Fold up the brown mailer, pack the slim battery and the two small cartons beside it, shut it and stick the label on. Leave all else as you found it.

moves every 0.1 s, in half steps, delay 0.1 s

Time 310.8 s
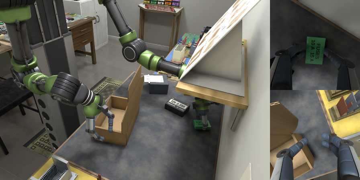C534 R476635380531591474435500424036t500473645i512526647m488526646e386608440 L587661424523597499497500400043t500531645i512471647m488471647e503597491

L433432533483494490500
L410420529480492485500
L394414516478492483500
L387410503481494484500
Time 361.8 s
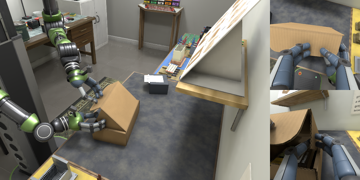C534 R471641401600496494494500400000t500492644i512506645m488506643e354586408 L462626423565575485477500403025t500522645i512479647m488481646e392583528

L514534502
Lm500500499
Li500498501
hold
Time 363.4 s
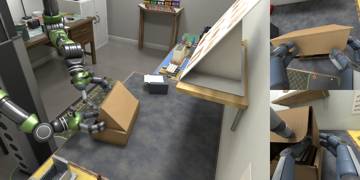C534 R470642401600496495495500400022t500481645i512520646m488521646e354586408 L467627425568573492462526411096t500557645i512442646m488448647e394584523

R432502484501500502500 L511492505530518494500t500499501i500503501m500501500
R457498459505500504500 L511492505530518494500t500490501i500505500m500505500
R497490436510500510500m500498500 L511492505530518494500t500484501i500508500m500509500
R534488420518498522500 L512490504530518494500t500482501i500510501m500510501
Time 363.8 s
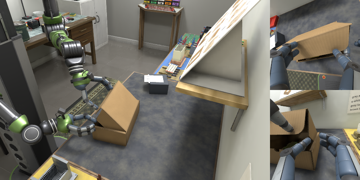C534 R460642397600498495495501400022t500480645i512519647m488520647e348585412 L468625425570572497455541421090t500555645i512447647m488450647e396585520

R560484419524498530500 L513490501527516493500t500501500i500498500m500495500
R573484427528498536500 L513490501527516493500t500508500
R577484443529498538500 L512490499527516493500t500511499
R579486459529498541500 L510490498530518494500t500509499
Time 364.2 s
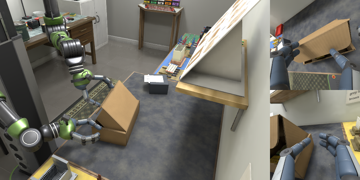C534 R469640385599514497495513401022t500480645i512519647m488519647e353585411 L470623425572569500449553433085t500551646i512449647m488449647e398585516

R578490475529500541500 L509490496530518494500
R578492486527500542500 L509488496530518494500
R577496502526500540500 L510492498519518499500
R577498512524500542500 L514500502504518509500t500500501
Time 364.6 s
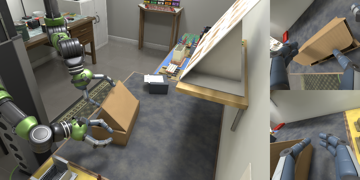C534 R481639380593536502491527404022t500480645i512519647m488519647e361586406 L471621424575566504445565448094t500558645i512447647m488447647e401586511

R576502525524500542500 L516508506490518517500t500498501
R576504535526500543500 L519512509483520524500t500497501
R574506543524502544500 L519514509480520527500t500496501
R575508550524502544500 L517516507479520529500t500495501
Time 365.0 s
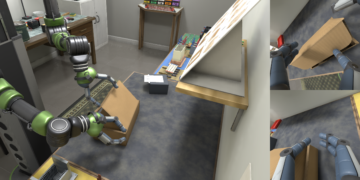C534 R493640383583555508484538409022t500480645i512519647m488519647e371585401 L473622424568573493433557452094t500558645i512447647m488447647e401586511

R573508559521502544500 L518516505479518529500
R573510566519504545500 L518516505480516531500t500495500
R573510576517506545500 L515514504484512526500t500495500
R573510586517508545500 Lt500495500
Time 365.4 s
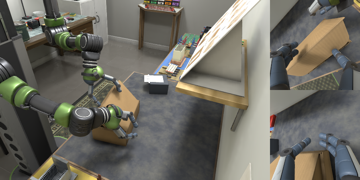C534 R505641392567573514472543414022t500480645i512519647m488519647e384583398 L475624424553582478420539454092t500556646i512447647m488447647e401586509

R564514587511508536500
R549518583507506524500
R530520567502504513500
L501504504499500498500
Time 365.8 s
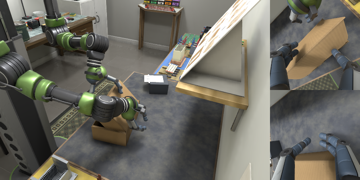C534 R514644405553583517461542418022t500480645i512519647m488519647e398578399 L476625424548584474417534455090t500554645i512447647m488447647e403586508

hold
hold
hold
hold
hold
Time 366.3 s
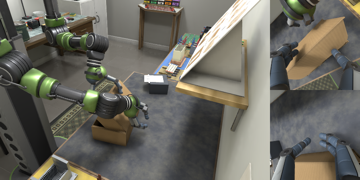C534 R516645409552584517460541418022t500480645i512519647m488519647e400577400 L476625424548584474417533455090t500554645i512447647m488447647e402586508

hold
R501500502
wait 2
R483508507 L504504502502500499500
R466514511 L504506502502498499500
R460516513 L501512504502488496500
R469512512 L496516508503476493500
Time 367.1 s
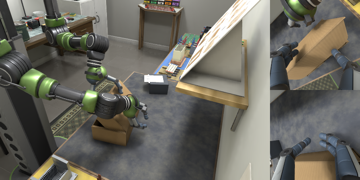C534 R514646409552584517460541418022t500480645i512519647m488519647e398578401 L476625424548584474417534455090t500554645i512447647m488447647e403586508

R483506507 L492522510503468490500
R492504506 L494524512503466490500t500497501
L495524511504464492500
L495526511504464495500
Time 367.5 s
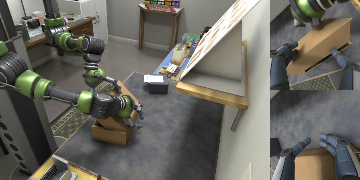C534 R510647410552584517460541418022t500480645i512519647m488519647e394580401 L476627425554582482426537444090t500554645i512447647m488447647e401586510

L491526511504468495500
L486530512502474496500
L485530513502476496500t500497500
L485532513500478497500
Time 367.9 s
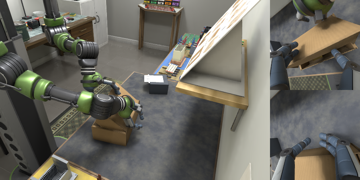C534 R510647410552584517460541418022t500480645i512519647m488519647e394580401 L474631425559580494437542434089t500554646i512447647m488448647e400586512

L485534513502478499500m500498500
L483534514500480500500
L483526514497494502500m500497500
L480518514493510505500
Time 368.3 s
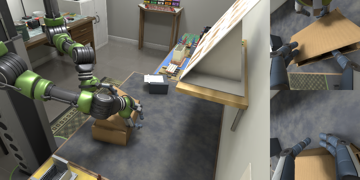C534 R510647410552584517460541418022t500480645i512519647m488519647e394580401 L473635426560580501443544430091t500555646i512447647m488448647e400586512

L480514514490524507500t500495500
L478512513489530508500
L479518512492524506500
L481528511495516503500t500498500m500501500
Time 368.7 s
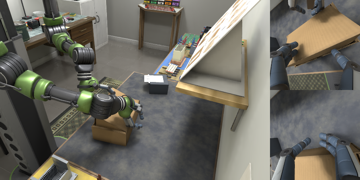C534 R510647410552584517460541418022t500480645i512519647m488519647e394580401 L470637427558581492435540435090t500553645i512447647m488445647e397586515

L481542508500504500500t500502500m500502500
L485552506502496496500t500503500m500503500
L488558504505488494500t500503500m500504500
L492558506505486494500m500505500
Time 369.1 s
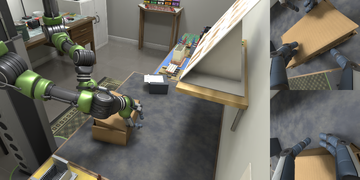C534 R510647410552584517460541418022t500480645i512519647m488519647e394580401 L467642428557581488431539439090t500552646i512447647m488444646e396585517

L495546506503486498500
L496532505498490501500m500506501
hold
hold
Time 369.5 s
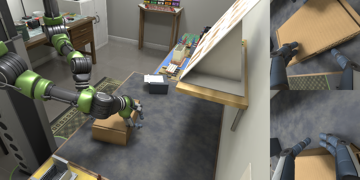C534 R510647410552584517460541418022t500480645i512519647m488519647e394580401 L466650428560580494437543435091t500554646i512447647m488445646e397585516

Lm500506501
L501504504
hold
Lm500507501
R497490495500498503500i500499500 L500498517t500492500i500508500m500510500
R491472480499494508500 L502484540502502499500t500488500i500512500m500513500
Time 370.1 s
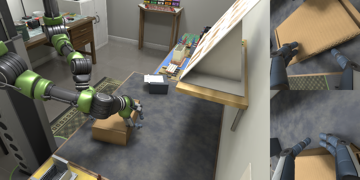C534 R510647410552584517460541418022t500480645i512519647m488519647e394580401 L466650428560580494437542435090t500554646i512447647m488446647e397585516

R481454469499486516500 L505476573507506495500t500488500i500512500
R467448467498478526500 L512470604511512492500t500488500i500512500m500512500
R450452471497472534500 L520472625518518487500t500488500i500512500m500512500
R437462476496470539500 L528478637523520484500t500488500i500512500m500512500
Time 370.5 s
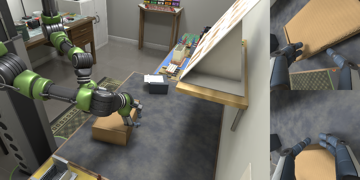C534 R507641406543588520463537415021t500480645i512518647m488519647e394580400 L467646439561579495436546439061t500539646i512462647m488460646e392584521

R426472481496468542500 L536484638526522482500t500488500i500512500m500512500
R420480483496470542500 L545488637529524479500t500489500i500512500m500512500
R420486483495472538500 L554492636531524478500t500495500i500505500m500510500
R423492478496480530500 L562496633532524475500t500496500i500505500m500505500
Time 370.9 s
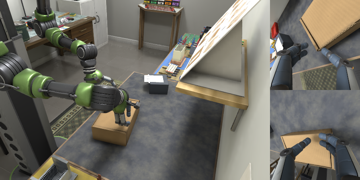C534 R495636402519595523471528409021t500480645i512518647m488519647e397578397 L473643461568573497434560455033t500525646i512476647m488474647e381582526

R440496481497486520500 L571498629533524474500t500497499i500502499m500501499
R462500488 L577502627534526471500t500492498i500506499m500503499
L584504622534524471500t500499500i500501500m500502500
L587506620534524471500t500496499i500503500m500503500
